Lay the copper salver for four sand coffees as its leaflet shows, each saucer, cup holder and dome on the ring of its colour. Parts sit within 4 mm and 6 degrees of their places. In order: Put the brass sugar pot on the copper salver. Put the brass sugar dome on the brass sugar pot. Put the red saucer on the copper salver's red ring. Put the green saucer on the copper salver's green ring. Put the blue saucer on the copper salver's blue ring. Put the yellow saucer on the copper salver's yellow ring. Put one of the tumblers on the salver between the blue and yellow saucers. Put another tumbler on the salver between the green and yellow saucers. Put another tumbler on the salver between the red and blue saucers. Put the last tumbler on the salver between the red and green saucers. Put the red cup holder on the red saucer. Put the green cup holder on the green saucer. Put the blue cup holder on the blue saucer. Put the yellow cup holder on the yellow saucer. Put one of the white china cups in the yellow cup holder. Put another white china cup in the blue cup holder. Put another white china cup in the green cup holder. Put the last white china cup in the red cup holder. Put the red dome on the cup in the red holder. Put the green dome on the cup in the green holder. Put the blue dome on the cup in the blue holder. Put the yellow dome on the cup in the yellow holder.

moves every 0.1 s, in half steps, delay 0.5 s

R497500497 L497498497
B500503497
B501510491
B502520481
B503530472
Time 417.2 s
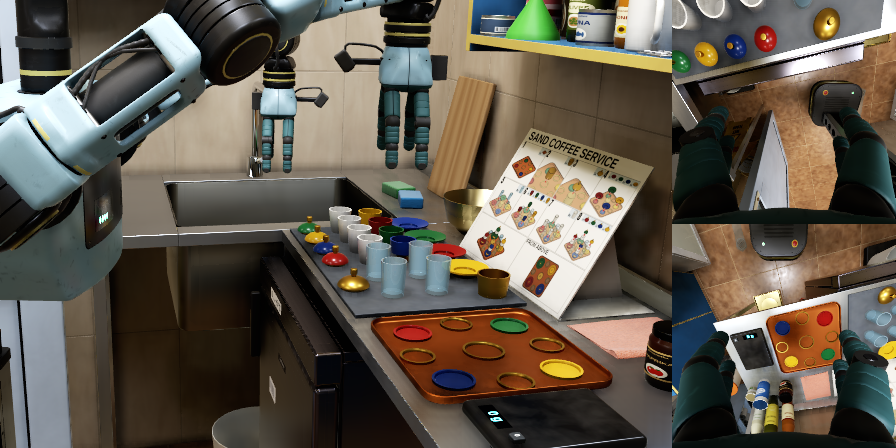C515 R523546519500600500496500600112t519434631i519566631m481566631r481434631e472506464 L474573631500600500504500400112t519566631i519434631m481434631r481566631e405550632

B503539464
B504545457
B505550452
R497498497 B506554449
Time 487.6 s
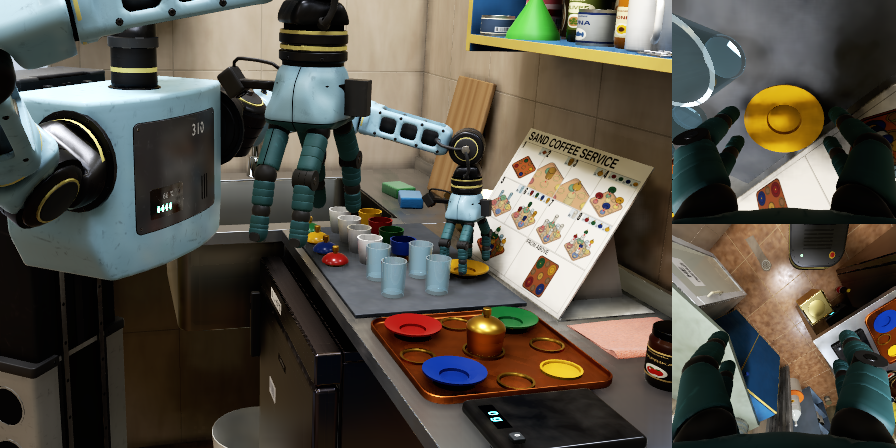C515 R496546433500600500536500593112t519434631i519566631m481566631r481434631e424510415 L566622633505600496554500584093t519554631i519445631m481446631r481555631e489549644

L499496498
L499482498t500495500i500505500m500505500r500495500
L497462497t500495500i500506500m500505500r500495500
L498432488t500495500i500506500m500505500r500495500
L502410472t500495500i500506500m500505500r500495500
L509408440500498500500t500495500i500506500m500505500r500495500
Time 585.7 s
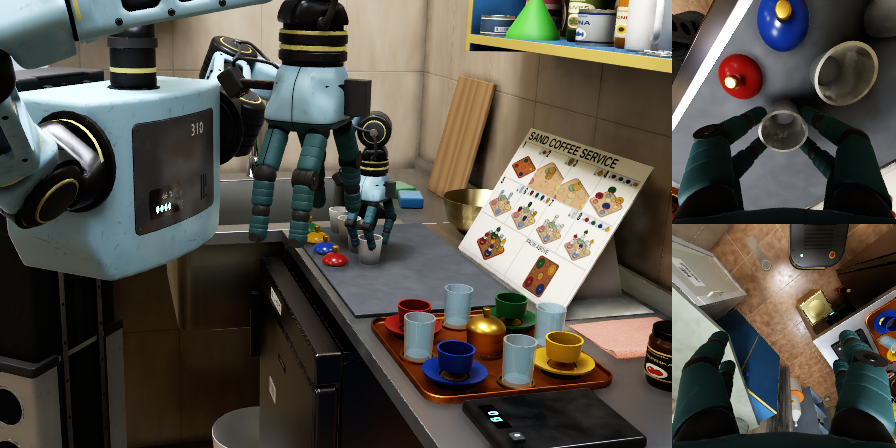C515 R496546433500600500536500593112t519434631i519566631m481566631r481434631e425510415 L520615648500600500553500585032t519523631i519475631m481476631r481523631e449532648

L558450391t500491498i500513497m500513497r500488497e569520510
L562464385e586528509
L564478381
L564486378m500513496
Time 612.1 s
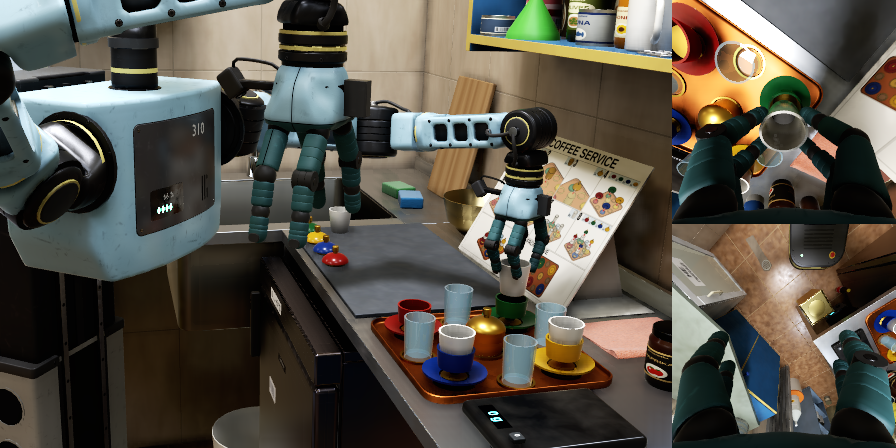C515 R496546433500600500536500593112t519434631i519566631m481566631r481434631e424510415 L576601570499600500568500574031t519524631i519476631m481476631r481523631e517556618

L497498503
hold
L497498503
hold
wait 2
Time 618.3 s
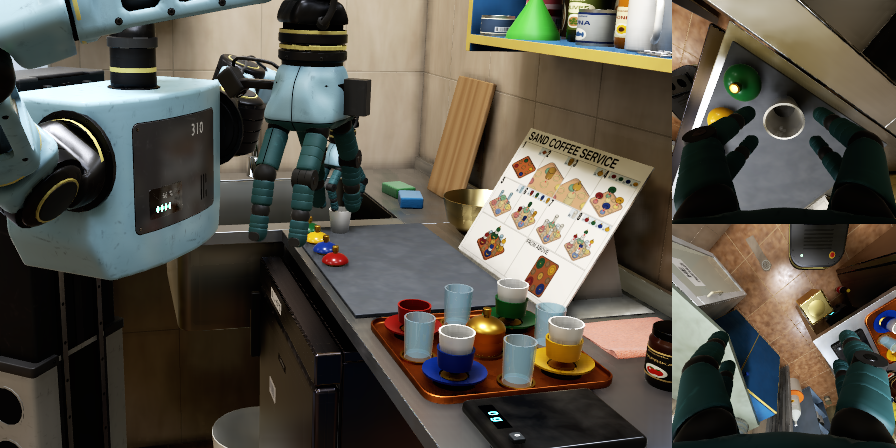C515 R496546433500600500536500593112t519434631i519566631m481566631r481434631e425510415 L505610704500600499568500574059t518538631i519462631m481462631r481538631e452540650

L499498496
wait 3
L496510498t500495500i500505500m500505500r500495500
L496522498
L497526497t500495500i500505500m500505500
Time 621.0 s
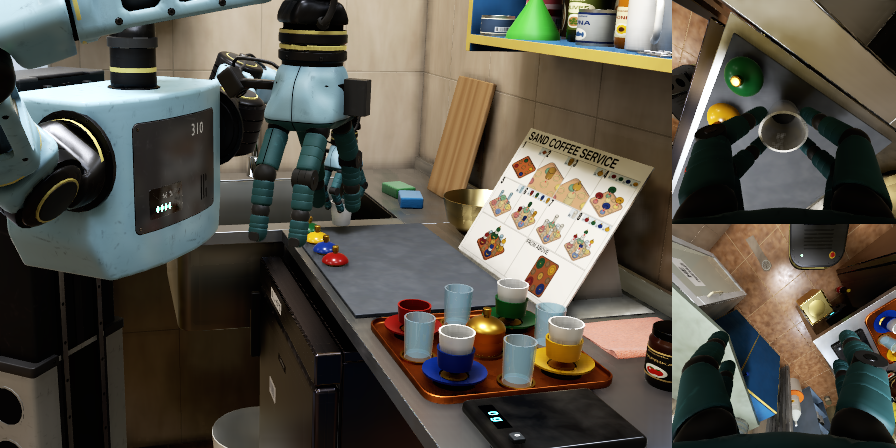C515 R496546433500600500536500593112t519434631i519566631m481566631r481434631e425510415 L507608698500600500568500574032t519524631i519475631m481476631r481523631e450537649

L538494358e502492499
L536494357
L535494358
L532496358
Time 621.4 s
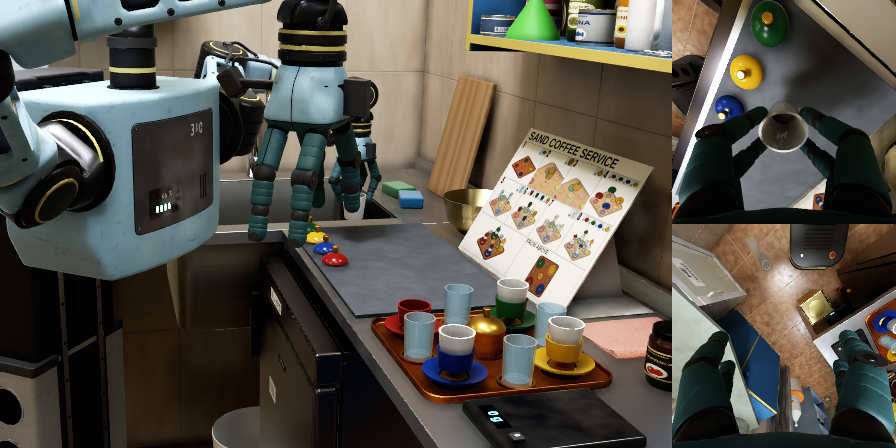C515 R496546433500600500536500593112t519434631i519566631m481566631r481434631e425510415 L514602677500600501568499574032t519524631i519476631m481476631r481523631e445533647

L531496356
L528496356e549512508
L525494356e557518509
L524494354e566524510
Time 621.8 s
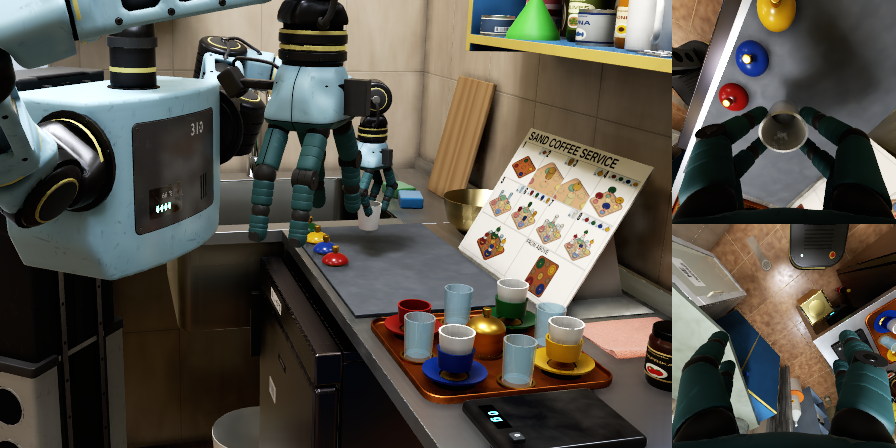C515 R496546433500600500536500593112t519434631i519566631m481566631r481434631e425510415 L521601653500600501568499574032t519524631i519476631m481476631r481523631e446531647

L522494356
L519496355
L518496354
L515494354
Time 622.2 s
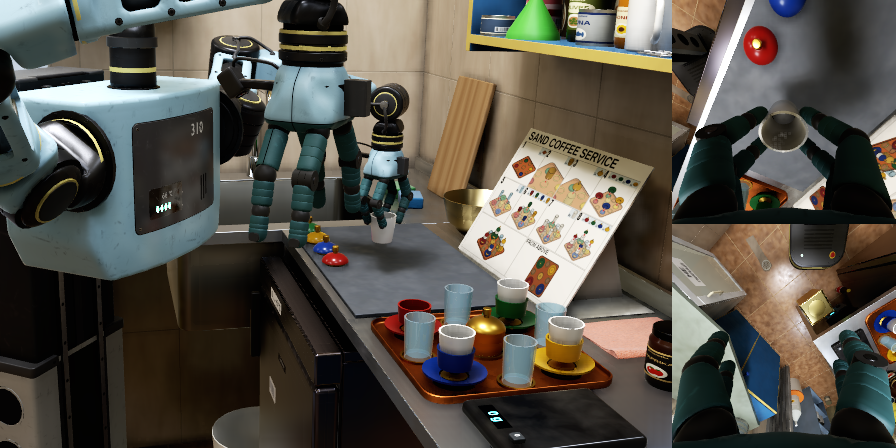C515 R496546433500600500536500593112t519434631i519566631m481566631r481434631e425510415 L527600629500600501568499574032t519524631i519476631m481476631r481523631e454532648

L514494355
L511494355
L509496356
L508498360
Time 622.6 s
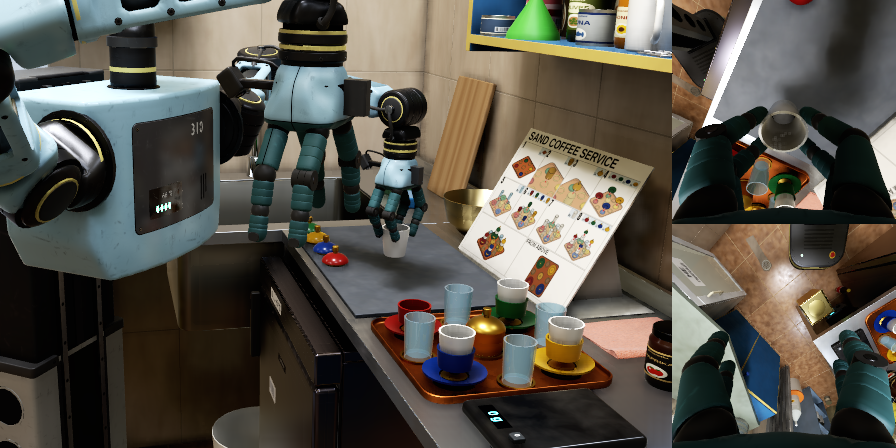C515 R496546433500600500536500593112t519434631i519566631m481566631r481434631e424510415 L531599605500600501568499574032t519524631i519476631m481476631r481523631e469537649

L504502368
L502510397e581544432
L499518428
L497516463
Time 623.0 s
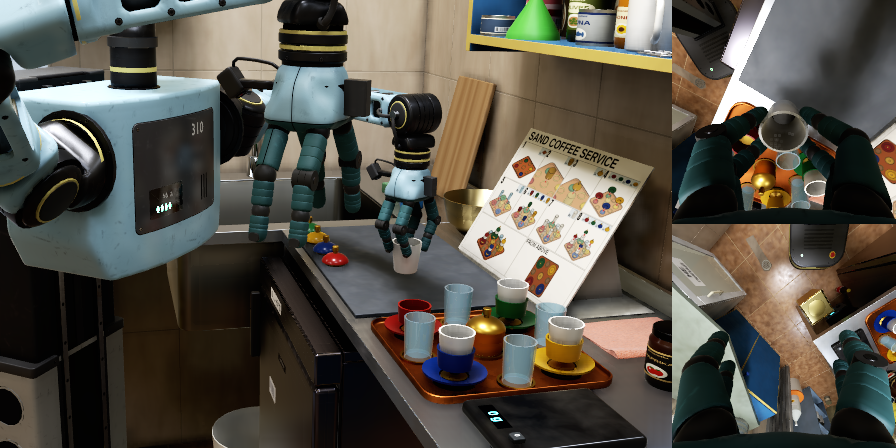C515 R496546433500600500536500593112t519434631i519566631m481566631r481434631e424510415 L534599580500600501568499574032t519524631i519476631m481476631r481523631e490547643

hold
hold
L498500501
hold
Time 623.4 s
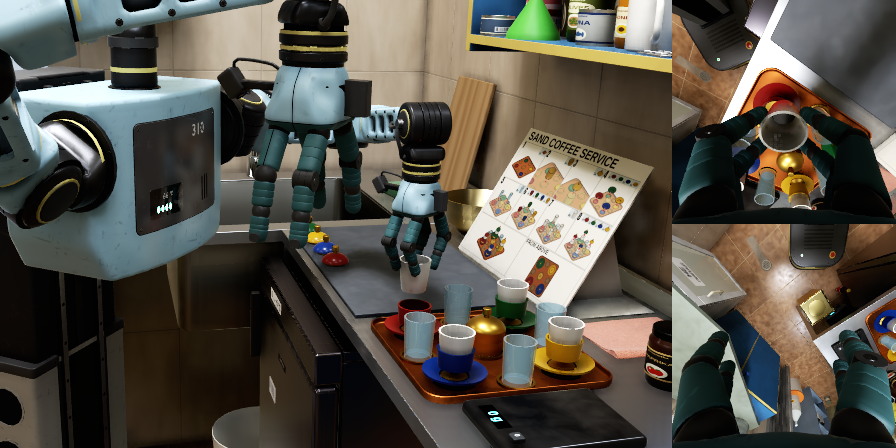C515 R496546433500600500536500593112t519434631i519566631m481566631r481434631e424510415 L535600561500600501567500574032t519524631i519476631m481476631r481523631e506556631

hold
hold
hold
L497500503
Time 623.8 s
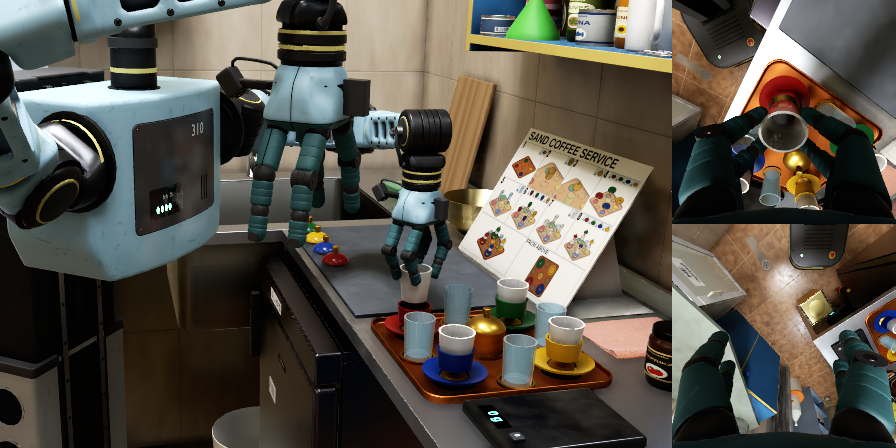C515 R496546433500600500536500593112t519434631i519566631m481566631r481434631e424510415 L535601559500600500568500574032t519524631i519476631m481476631r481523631e507557630

hold
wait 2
L498506501
L498518501
L498536501
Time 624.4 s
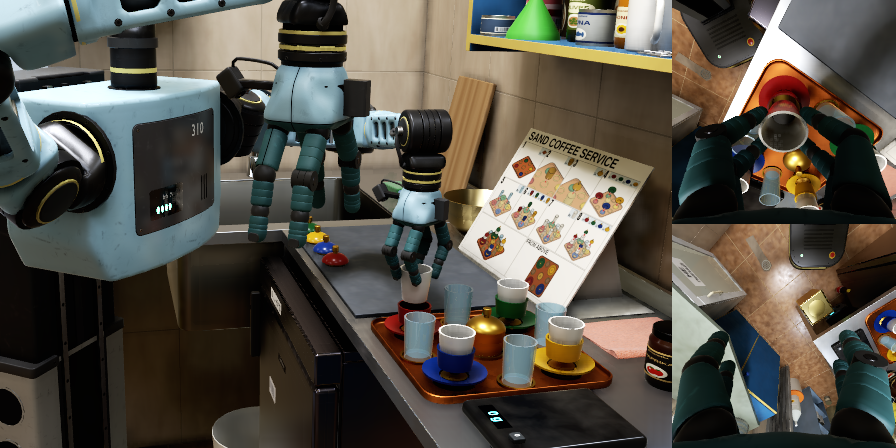C515 R496546433500600500536500593112t519434631i519566631m481566631r481434631e424510415 L535602559500600500568500574032t519524631i519476631m481476631r481523631e507557630

L498546501
L498542501
L498528501
L498514501
hold
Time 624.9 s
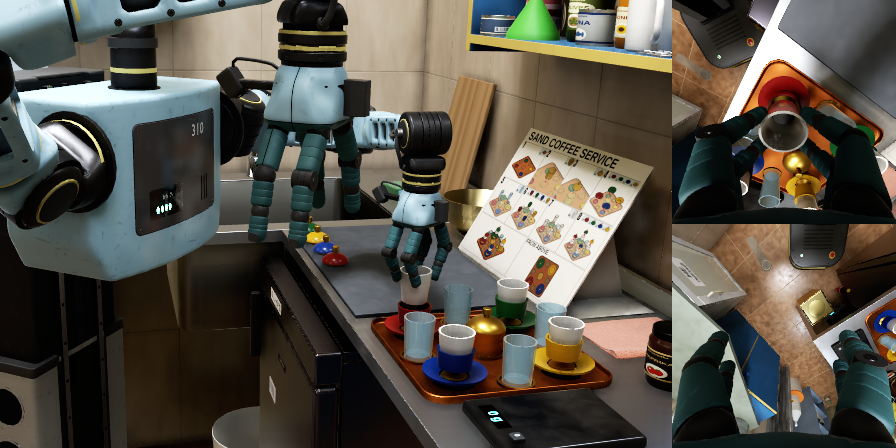C515 R496546433500600500536500593112t519434631i519566631m481566631r481434631e424510415 L535604559500600500568500574032t519524631i519476631m481476631r481523631e507558630

hold
hold
Lt500496499i501507498m501507498r501494498
Lt500499500i500499500m500499500r500499500
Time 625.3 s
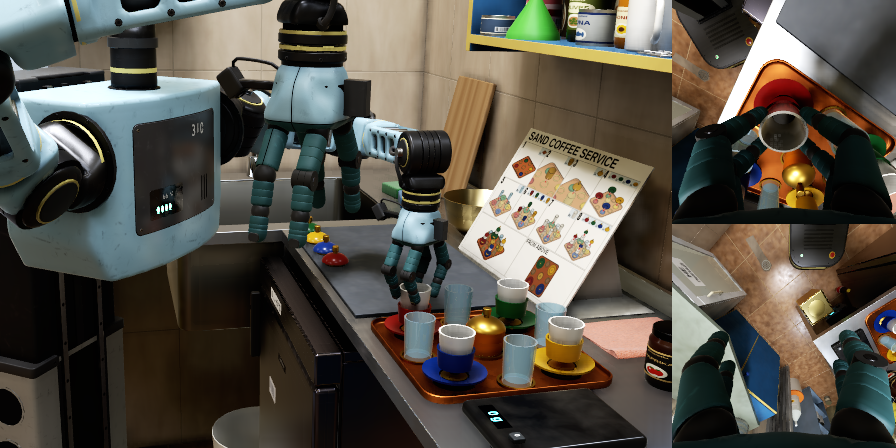C515 R496546433500600500536500593112t519434631i519566631m481566631r481434631e424510415 L535610559500600500568500574032t519524631i519476631m481476631r481523631e506559630

Lt500502500i500498500m500498500r500502500
Lt500504500i500496500m500496500r500504500
Lt500506500i500495500m500495500r500507500
Lt500506500i500495500m500495500r500507500
Lt500503500i500497500m500497500r500504500
Li500499500
L497490500
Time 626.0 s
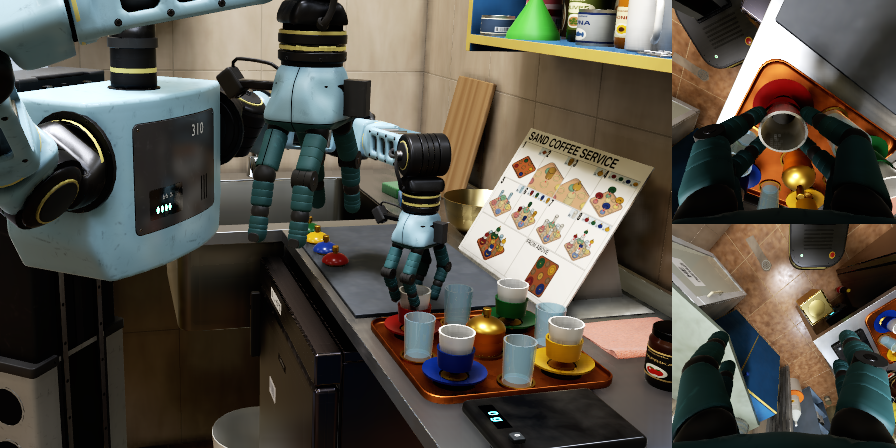C515 R496546433500600500536500593112t519434631i519566631m481566631r481434631e424510415 L535611559500600500568500574036t519525631i519473631m481474631r481524631e506559630

L497474500
L499456508
L501446526
L501452557
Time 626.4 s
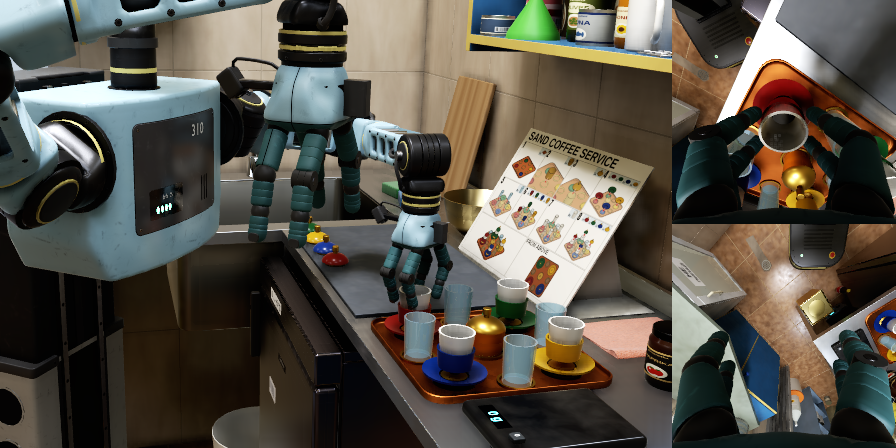C515 R496546433500600500536500593112t519434631i519566631m481566631r481434631e424510415 L535611559500600500568500574046t519531631i519469631m481469631r481530631e506559630

L501470594
L498490622
L493504637
L484508639
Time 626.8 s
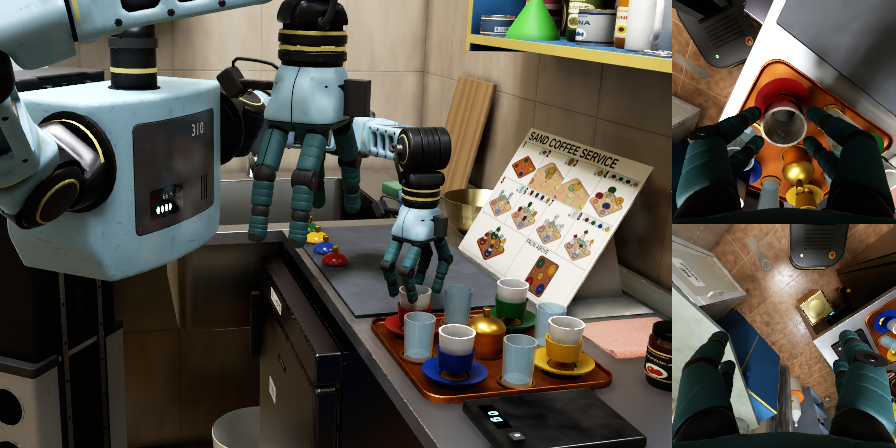C515 R496546433500600500536500593112t519434631i519566631m481566631r481434631e424510415 L535606560500600500568500574046t519531631i519469631m481469631r481530631e506557631

L475510638
L467510635e381438530
L459510631
L449510629
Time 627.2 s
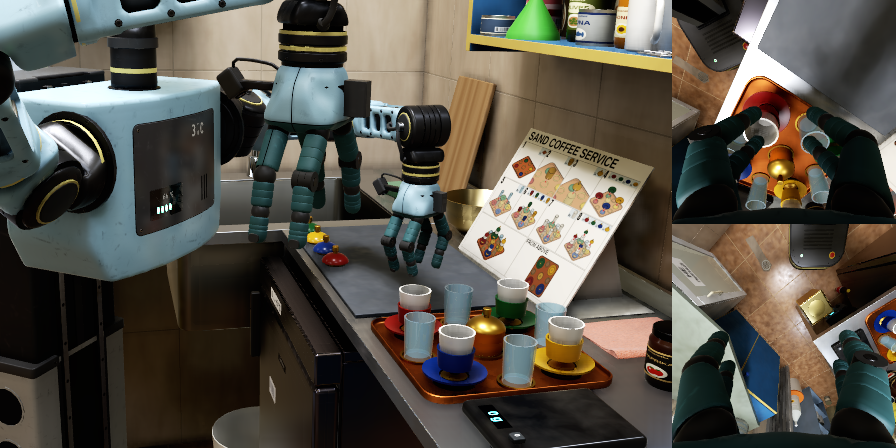C515 R496546433500600500536500593112t519434631i519566631m481566631r481434631e424510415 L535601576500600500568500574046t519531631i519469631m481469631r481530631e491548642

L442512627
L434512624
L427512619
L422514613e400474477
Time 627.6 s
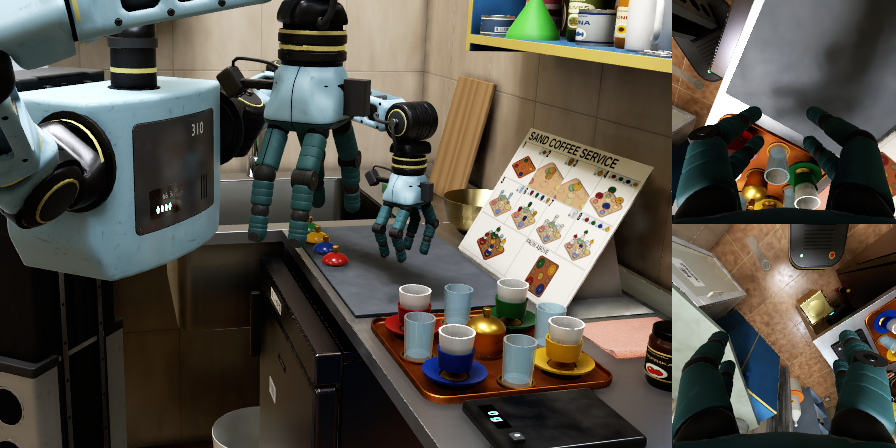C515 R496546433500600500536500593112t519434631i519566631m481566631r481434631e424510415 L531603599500600499568500574046t519531631i519469631m481469631r481531631e470537649

L420522604e411484475
L430530585
L448536557
L469530531
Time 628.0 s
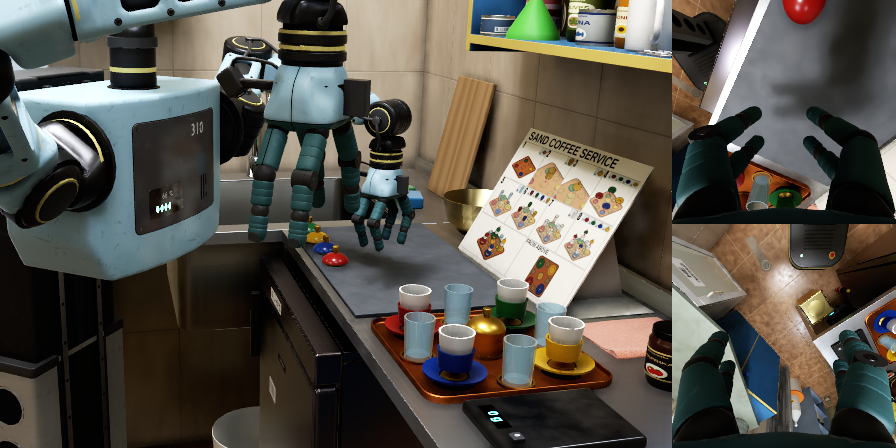C515 R496546433500600500536500593112t519434631i519566631m481566631r481434631e425510415 L521606621500600499568500574046t519531631i519469631m481469631r481531631e450528647

L485520513
hold
hold
hold
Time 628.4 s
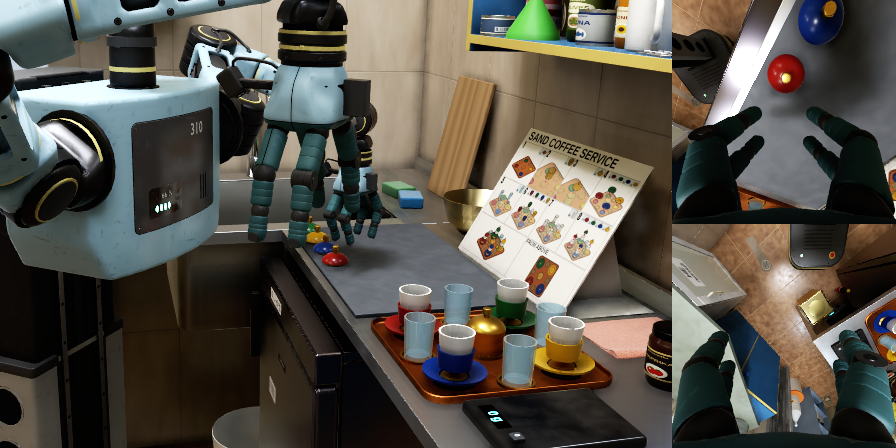C515 R496546433500600500536500593112t519434631i519566631m481566631r481434631e425510415 L509610638500600499568500574046t519531631i519469631m481469631r481531631e437526643

hold
hold
Lt500495500i500505500m500505500r500495500
L499504498
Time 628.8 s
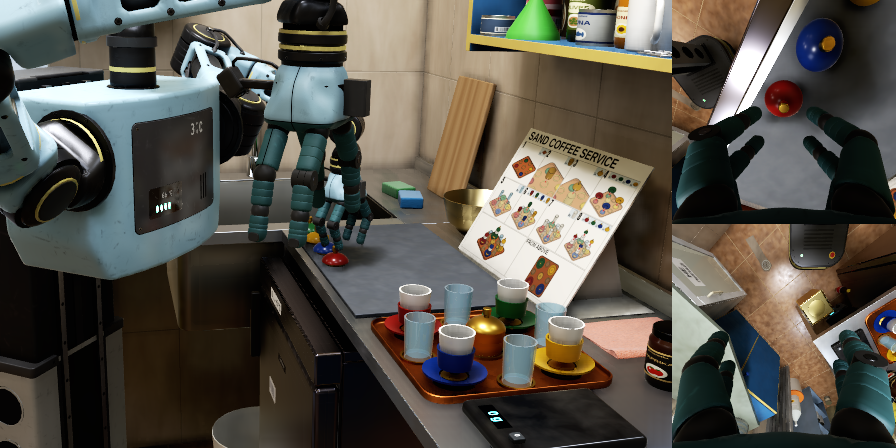C515 R496546433500600500536500593112t519434631i519566631m481566631r481434631e425510415 L506613641500600500568500574046t519531631i519469631m481469631r481531631e437526643

L499512498t500495500i500505500m500505500r500495500
L499518498t500495500i500505500m500505500r500495500
L500518500t500495500i500505500m500505500r500495500
L498516501t500495500i500505500m500505500r500495500
L498510501t500495500i500505500m500505500r500495500
L497506500t500495500i500505500m500505500r500495500
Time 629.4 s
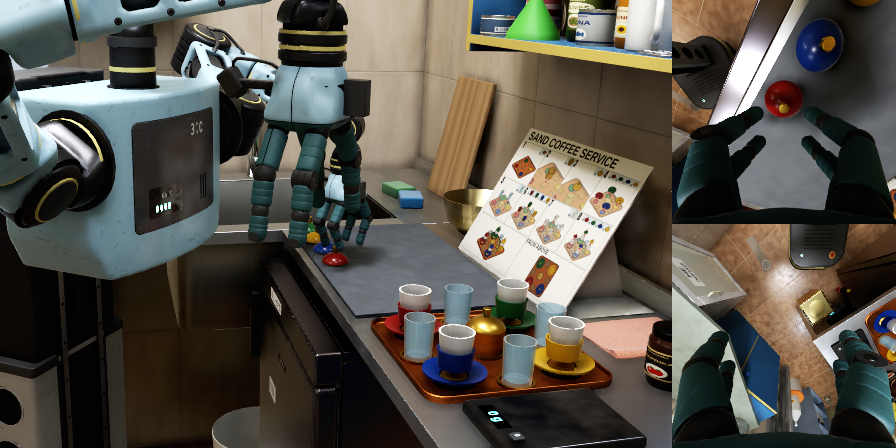C515 R496546433500600500536500593112t519434631i519566631m481566631r481434631e425510415 L506614641500600500568500574038t519527631i519473631m481473631r481527631e437526643

Lt500495500i500505500m500505500r500495500
Lt500495500i500505500m500505500r500495500
Lt500495500i500505500m500505500r500495500
Lt500495500i500505500m500505500r500495500
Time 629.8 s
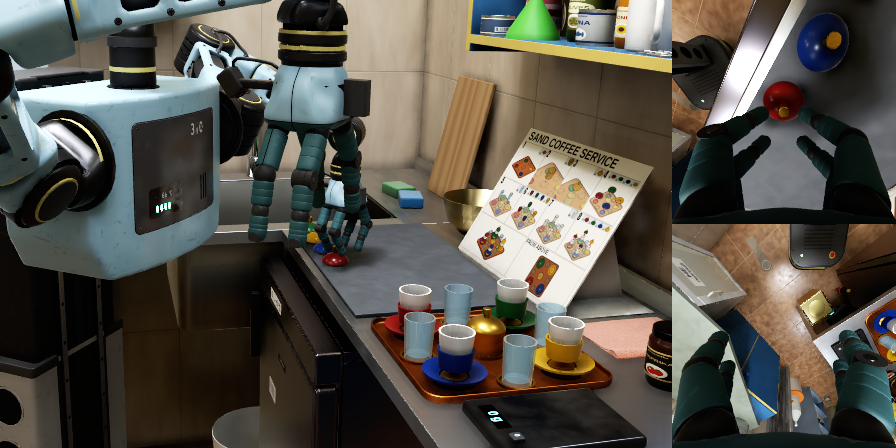C515 R496546433500600500536500593112t519434631i519566631m481566631r481434631e425510415 L506617641500600500568500574026t519521631i519478631m481478631r481521631e439527644

Lt500495500i500505500m500505500r500495500
Lt499500500i500501500m500505500r500495500
L497500500m500505500r500495500
Li500500499m500505500r500495500
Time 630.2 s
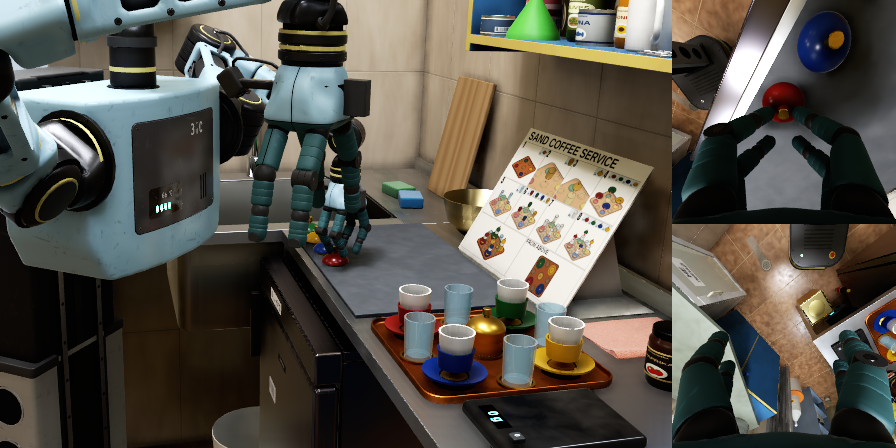C515 R496546433500600500536500593112t519434631i519566631m481566631r481434631e425510415 L506618641500600500568500574015t519515631i519484631m481484631r481516631e439527644

Lm500505500r500495500
Lt500497499i500505499m500503499r500497499
Lt500494498i500510497m500507496r500493496
Lt500491497i500514495m500511494r500489494
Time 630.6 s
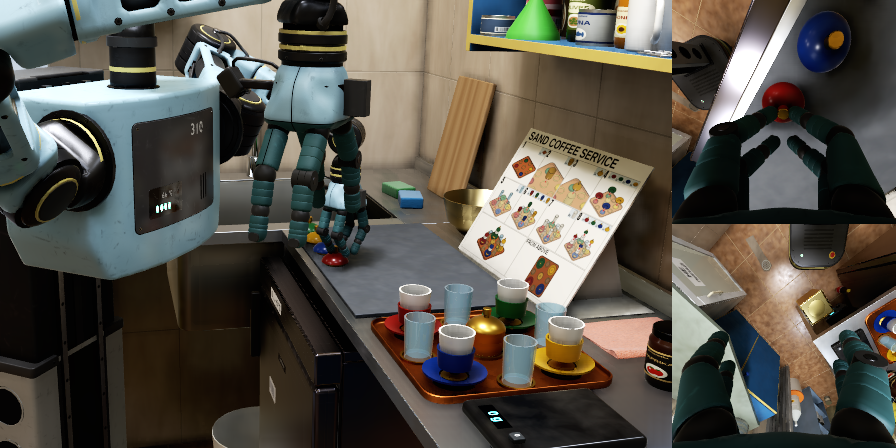C515 R496546433500600500536500593112t519434631i519566631m481566631r481434631e425510415 L506618641500600500568500574010t519512632i519486632m481490631r481510631e439527644

Lt500491496m500511494r500489494
Li500514494
hold
Lm500511495
hold
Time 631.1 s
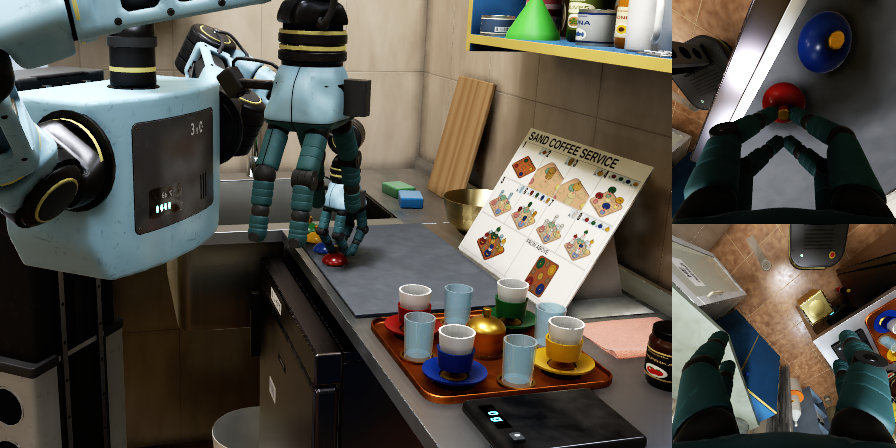C515 R496546433500600500536500593112t519434631i519566631m481566631r481434631e425510415 L506618641500600500568500574008t518512631i519488631m481494630r481506630e439527644

hold
L500484497
L506466492
L522444474e500500500
L540432451
L559434427
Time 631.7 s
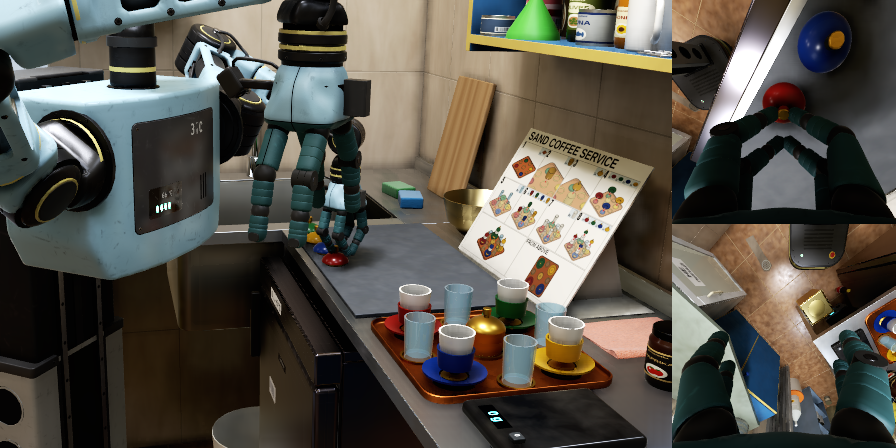C515 R496546433500600500536500593112t519434631i519566631m481566631r481434631e425510415 L506618641500600500568500574007t518511630i519488631m481494630r481506630e439527644

L570446409
L574462396
L574472386e605532522
L566480379e611540517
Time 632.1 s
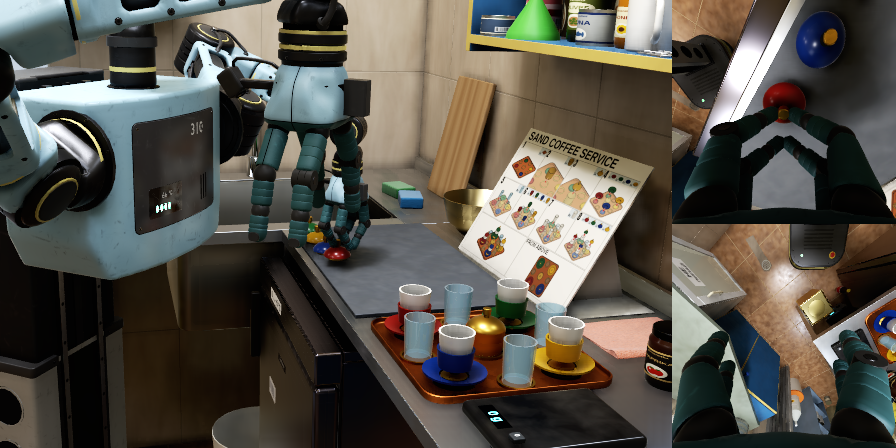C515 R496546433500600500536500593112t519434631i519566631m481566631r481434631e425510415 L509612638500600500568500574007t518511630i519488631m481494630r481506630e439526644

L560482376e617548509
L552484372e619552499
L545484370
L538484368
